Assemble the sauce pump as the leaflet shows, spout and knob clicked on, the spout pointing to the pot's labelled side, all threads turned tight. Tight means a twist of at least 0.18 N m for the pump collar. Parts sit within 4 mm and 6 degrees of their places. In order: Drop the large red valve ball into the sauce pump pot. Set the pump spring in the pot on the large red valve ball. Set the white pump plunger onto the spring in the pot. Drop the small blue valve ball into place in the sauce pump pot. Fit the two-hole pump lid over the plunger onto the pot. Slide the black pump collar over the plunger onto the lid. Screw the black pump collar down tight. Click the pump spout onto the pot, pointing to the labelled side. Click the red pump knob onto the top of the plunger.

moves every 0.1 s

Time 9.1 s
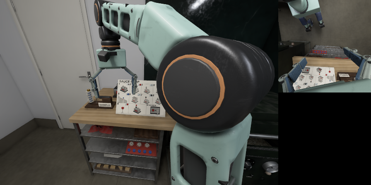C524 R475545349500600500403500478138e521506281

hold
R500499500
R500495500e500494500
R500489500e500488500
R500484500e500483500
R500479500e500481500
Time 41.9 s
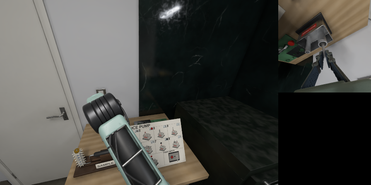C524 R442632425508581558401499516011e475541314

R500517500
R500518499
R500519499
hold
hold
R500514499498500500500
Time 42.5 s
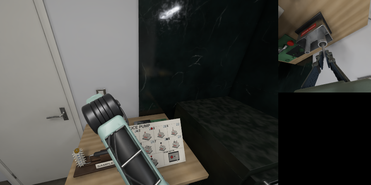C524 R442632425508581559401498516011e474542314

R500509500499500500500
R500506500
R500504500
R500502500
R500501500500500500500
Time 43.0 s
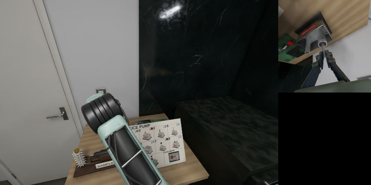C524 R442632424508581559401498516011e474541313

hold
R500501500500500500510
hold
hold
hold
R500499500
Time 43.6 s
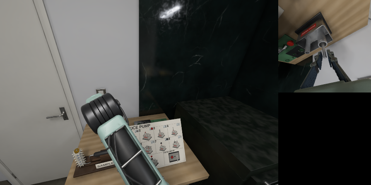C524 R442633424508581559401498516021e474541313

R500494500
R501487501500500500509
R503479507499501500500
R509477514498501500500
R525488517496502501500
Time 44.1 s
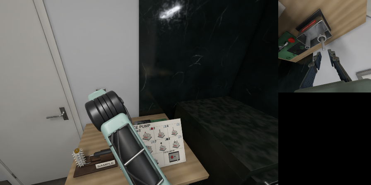C524 R444624427509581558401499517030e478539314

R541502514494504501500
R549511509494505501500
R550516503494505502500
R551518500494505502500
R551518500493505501500
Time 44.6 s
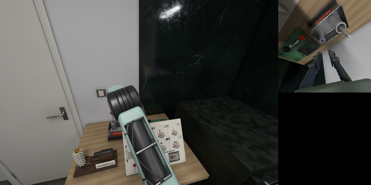C524 R469630432511588547403498526030e490537322

R550518500493505501500
R551518500493505502500
R550518500493504502500e530502515
R550518500494504502500
R551518500494505502500
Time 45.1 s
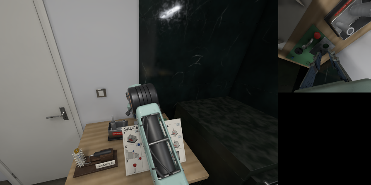C524 R497640432512593535406499534030e504538330

R550518500493505502500
R551517501493505502500
R551518501494505503500
R550517501495504503500
R550518500495504502500
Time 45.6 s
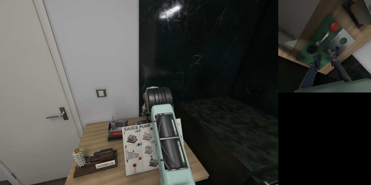C524 R525650433510597522409499542030e520545338

R551517501496503501500
R551517500497503501500
R550516500498502501500
R550516501498501501500
R547514502499501501500
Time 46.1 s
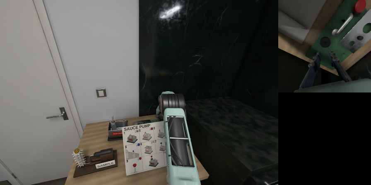C524 R553659434508598516411500546030e535554344

R542513501
R530509500
R518505500
R508501501
hold
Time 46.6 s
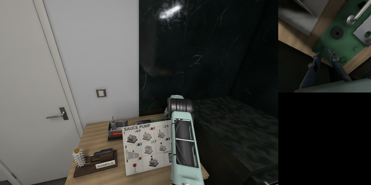C524 R567663434508598516412499547030e544559345

hold
R500505500
R500511500
R500518500
R500521500
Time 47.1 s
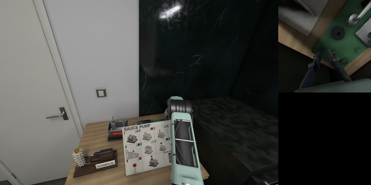C524 R567667434508598515412500547030e544562346

R500518500
R500513500
R500506500
hold
hold
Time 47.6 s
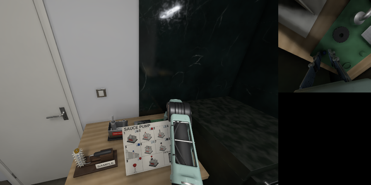C524 R567673434508598516412500547030e544565347

R500500500500500500480
hold
hold
hold
R500499500
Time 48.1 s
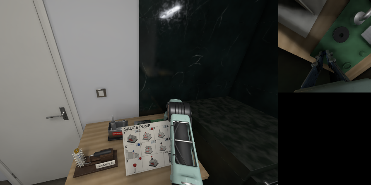C524 R567673434508598516412500547013e544565347

R499494500
R495487500
R481483499500497500500
R466481498499493500500
R456479497499492499500
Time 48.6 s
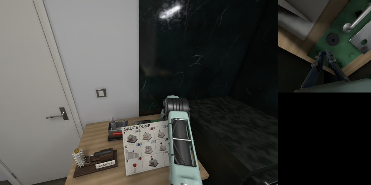C524 R557665433507598516409500541013e540559345

R451478497500492500500
R450478497500493500500
R449478498499493501500
R450478498499494500500
R451478498500494500500
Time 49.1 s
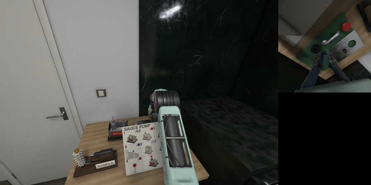C524 R529653431505598517404501528013e527548341

R450478498500495500500
R450479498500496501500
R449479499500496501500
R450479498499495500500
R449482498500494500500
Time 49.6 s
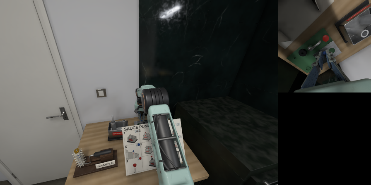C524 R501641430504598517402500519013e514544337

R448485499500493500500
R447487499500492500500
R447490498500491501500
R450494498500490501500
R455496499500490500500
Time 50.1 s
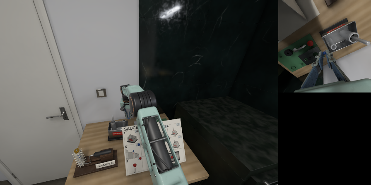C524 R473636429501599517400500503013e503547336

R467499499500492500500
R481500499500495500500
R492500500
hold
R500500500500500501500
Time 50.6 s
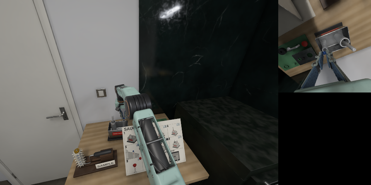C524 R466636428500599517400500496013e499551337

hold
hold
R499505501
R498510501
R498512501
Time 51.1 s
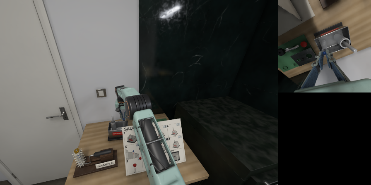C524 R465638428499599517400500496013e499551337

R499510501
R500507500
hold
hold
hold
R500500500500500500510
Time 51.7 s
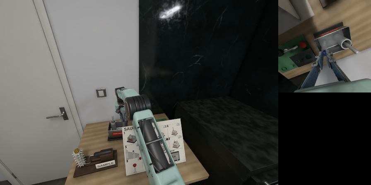C524 R465640429499599517400500496013e498552338

hold
hold
hold
R500499500
R500493500
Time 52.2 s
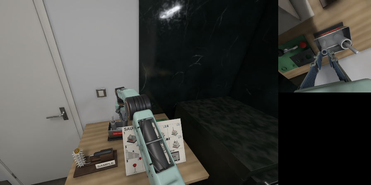C524 R465640429499599517400500496023e498552338

R503487502501500500513
R517486508505499500500
R533489514508497500500
R542502517509496501500
R544516519510496501500
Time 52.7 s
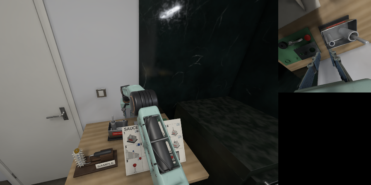C524 R477636434498596527400500493036e505545336

R543526519510497501500
R542529519509497501500
R541530518508497501500
R541531517507498500500
R539529515506498500500
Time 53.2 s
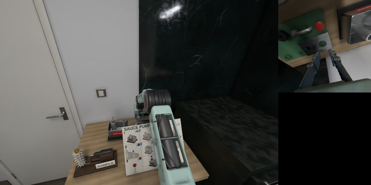C524 R500652445495591542401500487036e518547339

R534525514505498501500
R525518509
R515512505502500500500
R506504503
hold
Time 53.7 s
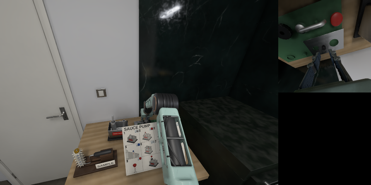C524 R512661449493588547401500486036e526552343

hold
hold
R499505500
R499510499
R499517499
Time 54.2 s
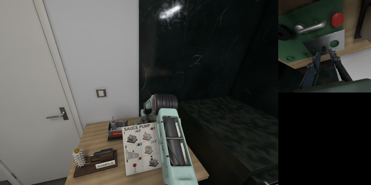C524 R512663449493588547401500486036e526554344

R500520500
R500519500
R500513500
hold
hold
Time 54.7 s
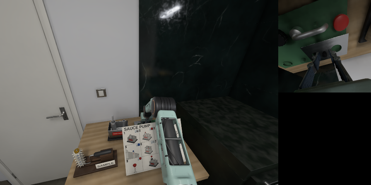C524 R512670449493588547401500486036e526558346

hold
hold
R500500500500500500473
hold
hold
hold
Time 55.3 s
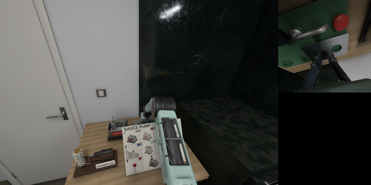C524 R512670449493588547401500486019e526558346

hold
hold
hold
R500495500
R499487500
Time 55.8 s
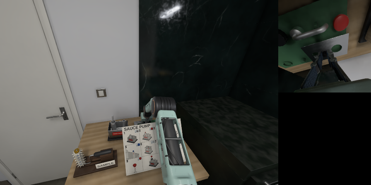C524 R512670449493588547401500486019e526558346

R493475498
R486466494
R480460491
R477457490500501500500
R476456490
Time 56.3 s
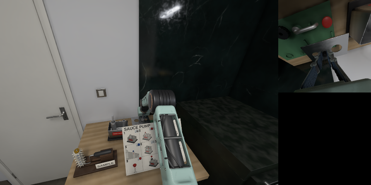C524 R504652446494588547401500486019e520545339

R475456490e490476482
R474458489
R472459488
R468461486
R466465485500501500500
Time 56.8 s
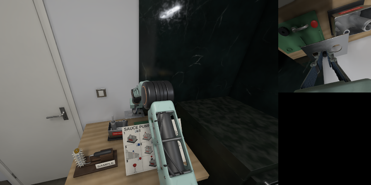C524 R489629439494588547401500487019e514533328

R464468484
R463472483500501500500
R459479482
R457489481500501500500
R459500484
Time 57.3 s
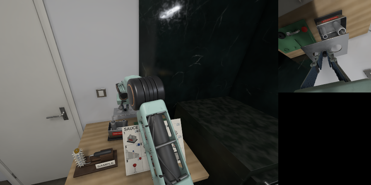C524 R467616429495588547401500489019e503528319

R464508486
R475511491
R486508495
R495504498
hold
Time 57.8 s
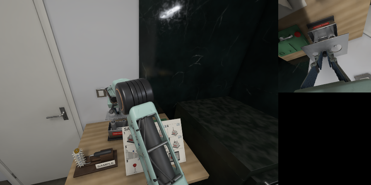C524 R456621424495588547401500489019e496530318

hold
R500499499
R500499499500501500500
R500503499
R501508499
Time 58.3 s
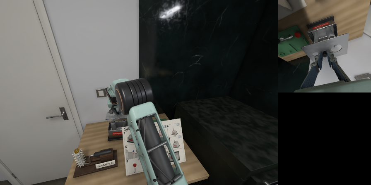C524 R456621424495588547401500490019e496530318

R501515499
R500519499
R499523499
R499523500
R500523499
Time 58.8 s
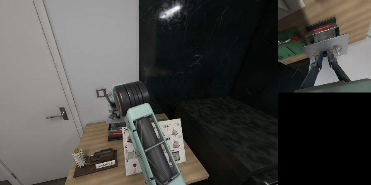C524 R456632424495588547401500490019e494533320

R501523499
R501523499
R500523500
R500523500
R500521500
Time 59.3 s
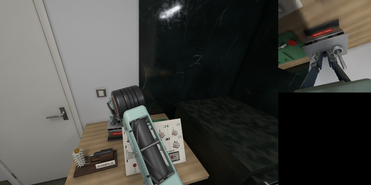C524 R456645424495588547401500490019e491538324

R500516499
R500510499
R500504500
hold
hold
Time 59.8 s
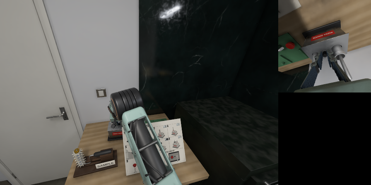C524 R456650424495588547401500490019e490541325

R500501499500500500510
R500501499500500500505
hold
hold
R500497499
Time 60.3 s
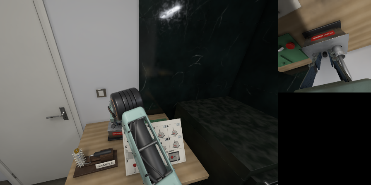C524 R456651424495588547401500490029e490540325

R501491496
R509484493499502500540
R523480493498506500540
R538481496496511500540
R551484502494514499534
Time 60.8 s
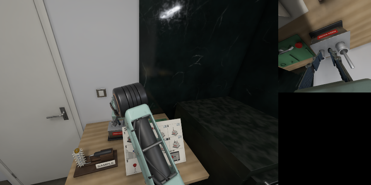C524 R465643421499590544400499498047e494534322

R555491505493515500500
R556498506494514501500
R555503507494514501500
R555506509495513501500
R554511511495513501500
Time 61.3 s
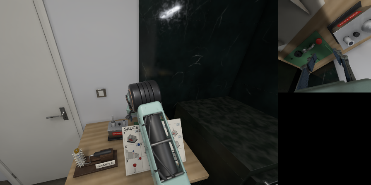C524 R495642425508594533403499525069e505534327

R554514511495512501500
R553516510495512501500
R551518508496512501500
R550521506496512502500
R550524504496511502500
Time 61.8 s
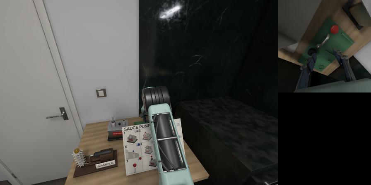C524 R524651430511597522412500547069e517544337

R548526501496511502500
R543526499497510502500
R533521498498508502500
R522515498499505501500
R511508499499503500500
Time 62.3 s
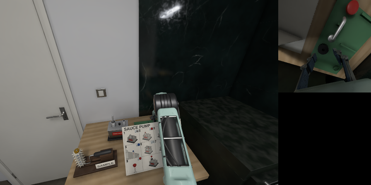C524 R544663430510598514420500560069e527553344

R504503500
hold
hold
hold
R500505500
